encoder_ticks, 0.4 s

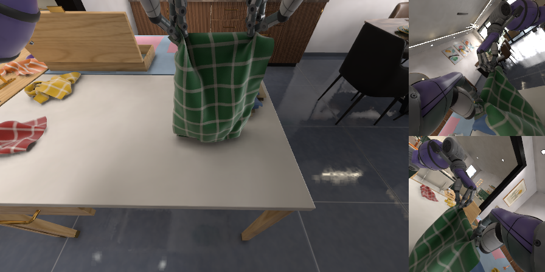R joints 111 53 -50 109 89 -63 0, 546 -106 1141, 32 26 -91, 53 75 40, 0, tips 13 51 119, 23 53 125, 4 59 127, -12 50 122. L joints 109 42 -46 110 79 -69 7, 546 52 1140, 31 -25 -92, -52 76 -39, 0, tips 16 -39 124, 22 -54 127, 1 -52 127, -12 -47 122. Torso joints 372. Base. Head 0 50. Camera 181 0 1247, 64 0 -77, 0 -100 0
3315,2647,1484,3291,3057,1334,2050,0,13,51,119,23,53,125,4,59,127,-12,50,122,3288,2524,1528,3295,2947,1265,2127,0,16,-39,124,22,-54,127,1,-52,127,-12,-47,122,372,0,0,2048,2047,2617

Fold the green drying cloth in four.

3275,2697,1475,3374,3066,1337,2077,0,19,72,107,20,35,116,4,44,120,-12,50,122,3242,2563,1525,3374,2957,1257,2155,0,20,-75,104,18,-27,114,5,-39,119,-12,-47,122,374,0,0,2048,2048,2615
